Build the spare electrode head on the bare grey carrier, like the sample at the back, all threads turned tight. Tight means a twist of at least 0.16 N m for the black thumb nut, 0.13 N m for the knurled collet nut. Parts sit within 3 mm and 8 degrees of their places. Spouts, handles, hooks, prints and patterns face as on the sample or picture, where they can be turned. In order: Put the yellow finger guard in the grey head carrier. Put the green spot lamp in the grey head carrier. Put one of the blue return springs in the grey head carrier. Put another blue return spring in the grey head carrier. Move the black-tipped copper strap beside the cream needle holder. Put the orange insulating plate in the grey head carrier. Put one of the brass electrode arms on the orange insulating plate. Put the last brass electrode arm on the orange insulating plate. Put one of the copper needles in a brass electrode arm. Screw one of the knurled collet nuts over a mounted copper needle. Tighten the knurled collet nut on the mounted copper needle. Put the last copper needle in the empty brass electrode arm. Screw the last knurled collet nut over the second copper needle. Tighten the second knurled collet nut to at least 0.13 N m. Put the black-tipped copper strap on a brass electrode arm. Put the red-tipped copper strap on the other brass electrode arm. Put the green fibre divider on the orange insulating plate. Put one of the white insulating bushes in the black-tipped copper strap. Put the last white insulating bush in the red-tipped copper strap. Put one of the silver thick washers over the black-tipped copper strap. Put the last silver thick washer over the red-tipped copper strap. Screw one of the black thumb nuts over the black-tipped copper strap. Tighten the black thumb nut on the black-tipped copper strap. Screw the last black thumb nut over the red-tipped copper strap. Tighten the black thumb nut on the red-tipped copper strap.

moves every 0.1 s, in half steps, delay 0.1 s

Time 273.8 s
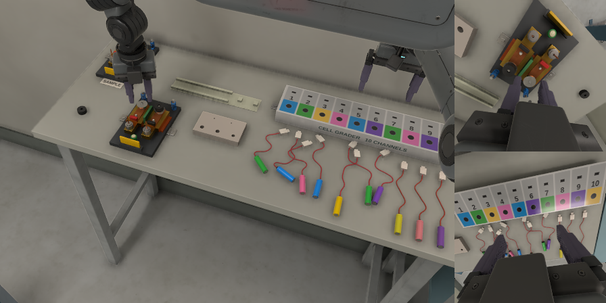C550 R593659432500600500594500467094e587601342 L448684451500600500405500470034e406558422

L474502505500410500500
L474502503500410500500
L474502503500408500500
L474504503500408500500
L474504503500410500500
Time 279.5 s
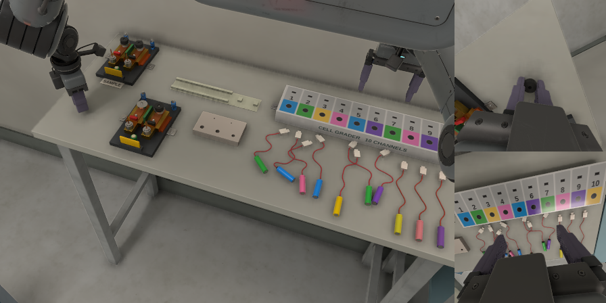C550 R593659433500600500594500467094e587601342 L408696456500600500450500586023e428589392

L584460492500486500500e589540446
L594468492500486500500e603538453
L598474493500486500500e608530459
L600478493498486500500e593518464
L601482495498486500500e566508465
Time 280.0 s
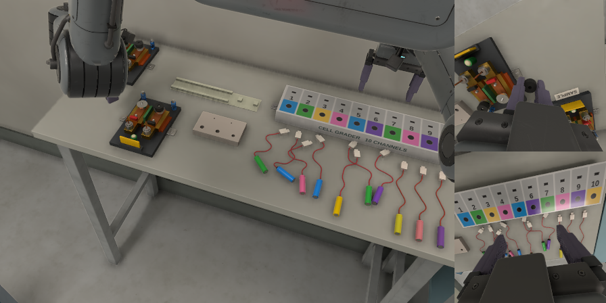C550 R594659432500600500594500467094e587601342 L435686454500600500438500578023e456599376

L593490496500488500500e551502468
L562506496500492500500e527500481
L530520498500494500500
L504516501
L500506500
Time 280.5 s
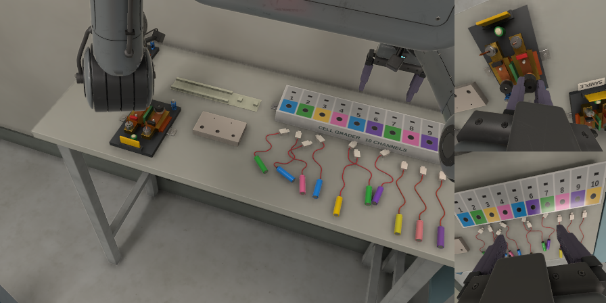C550 R593659432500600500594500467094e587601342 L449687453499600500432500574023e463599372

hold
hold
L500510500
L502518500
L502512500
hold
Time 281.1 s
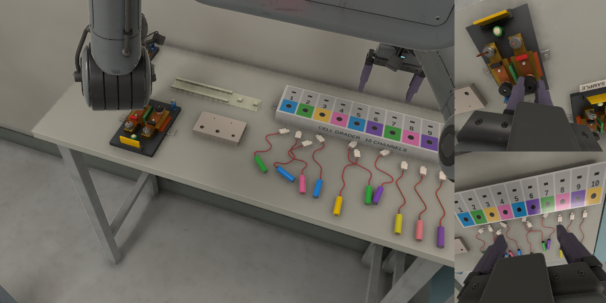C550 R593659432500600500594500467094e587601342 L449688453500600500432500574023e462599373

hold
hold
L500502502500544500500
L500502502500588500500e443492509
L500502502500602500500
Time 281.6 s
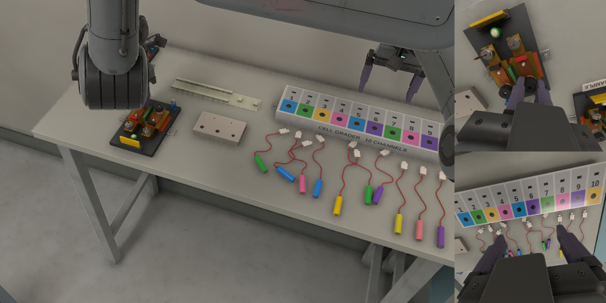C550 R593659432500600500594500467094e587601342 L449689453500600500451500587023e456599373

L500502502500604500500
L500502502500606500500e421478525
L500502502500604500500
L500502502500604500500
L500502502500604500500
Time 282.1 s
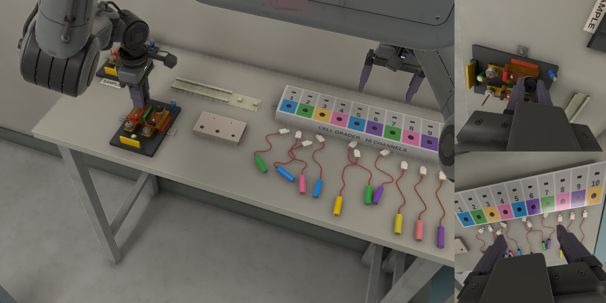C550 R593659432500600500594500467094e587601342 L449690453500600500545500589023e436593380

L500502502500604500500
L500502502500604500500e435464545
L500502502500604502500
L500502502500606502500
L500502502500606500500
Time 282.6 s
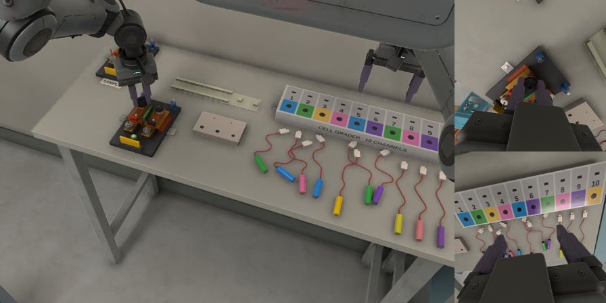C550 R593659432500600500594500467094e587601342 L449690453500600500598500521023e422585389

L500500502500604500500
L500500502500604502500
L500500502500604502500
L500500502500602500500
L500500502500602500500
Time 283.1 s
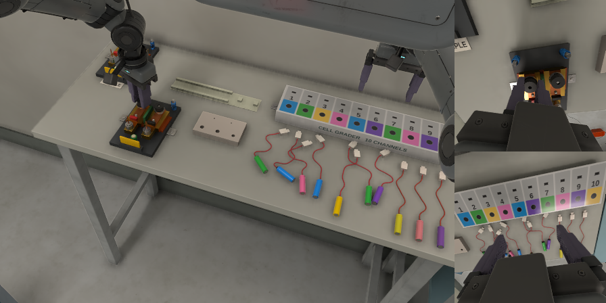C550 R593659432500600500594500467094e587601342 L449690453500600500564500423023e412575403

L500500502500604502500
L500500502500604502500
L500500502500602500500
L500500502500602500500
L500500502500602500500
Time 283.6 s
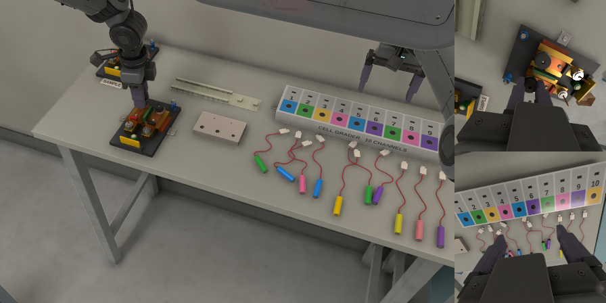C550 R593659432500600500594500467094e587601342 L449690453500600500471500404023e410569413

L500500502500604500500
L500500502500604502500
L500500502500602502500
L500500502500602500500
L500500502500602500500
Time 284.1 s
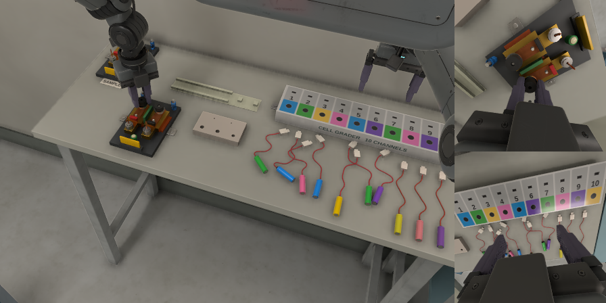C550 R593659432500600500594500467094e587601342 L449690453500600500404500472023e409564420

L500500502500602500500
L500500502500604500500
L500500502500604502500
L500500502500602502500
L500500502500602500500
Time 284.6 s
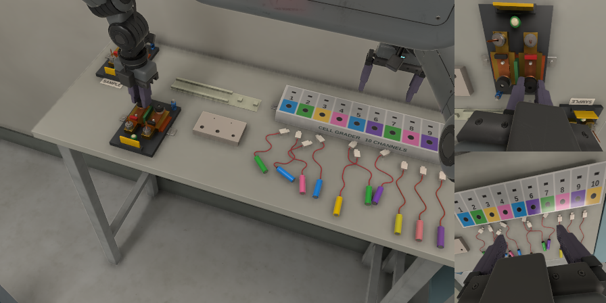C550 R593659432500600500594500467094e587601342 L449690453500600500424500565023e410561425

L500500502500596500500
L500500502500560500500
hold
hold
hold
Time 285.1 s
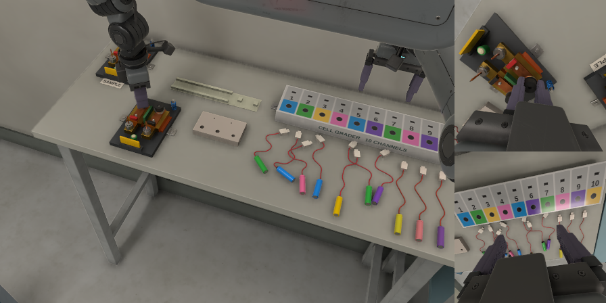C550 R593659432500600500594500467094e587601342 L449690453500600500470500595023e410560427

L500500502500500500510
L500500502500500500508
hold
hold
hold
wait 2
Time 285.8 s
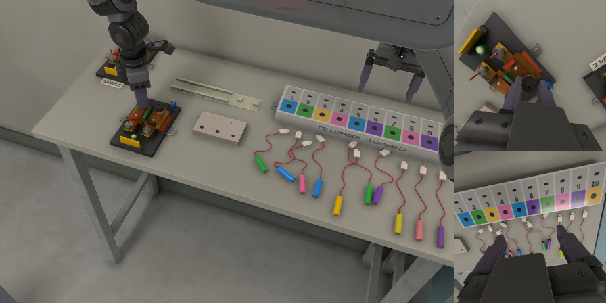C550 R593659432500600500594500467094e587601342 L449690454500600500470500595031e410560427

hold
L500500498500476500500
L500500498500434500500
L500500498500406500500
L500500500500398500500
L500500502500398500500
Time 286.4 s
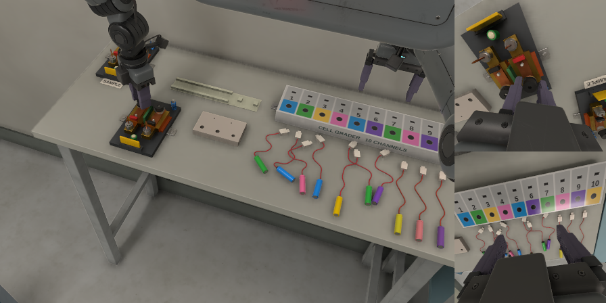C550 R593659432500600500594500467094e587601342 L449690453500600500426500567031e410562424

L500500500500398500500
L500500498500396500500
L500500500500396500500
L500502500500398500500
L500502500502398500500
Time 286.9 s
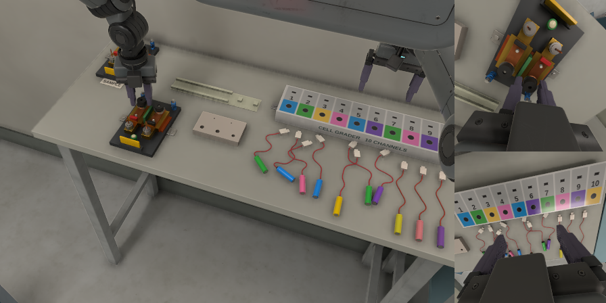C550 R593659432500600500594500467094e587601342 L449690453500600500403500475031e409565419

L500500500502398500500
L500498500500396500500
L502500500500396500500e504522469
L500500500500398500500
L500500500500398500500
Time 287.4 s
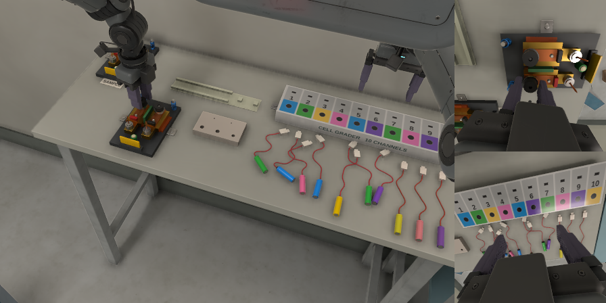C550 R593659433500600500594500467094e587601342 L449690453500600501458500409031e409569413

L498500502500398500500
L500502500500398500500
L500500498500398500500
L500500500500396500500
L500500500500398500500
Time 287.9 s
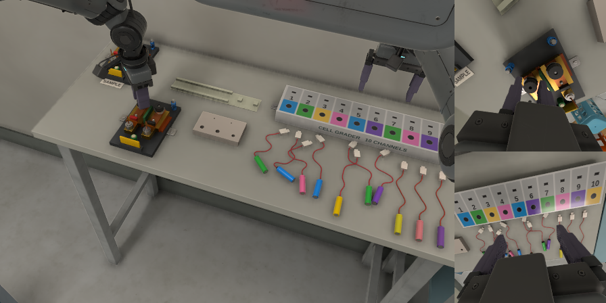C550 R593659432500600500594500467094e587601342 L449690453500600500561500421031e413576402

L500500500502398500500
L500500500502398500500
L500500500500398500500
L500500502500396500500
L500502500500398500500
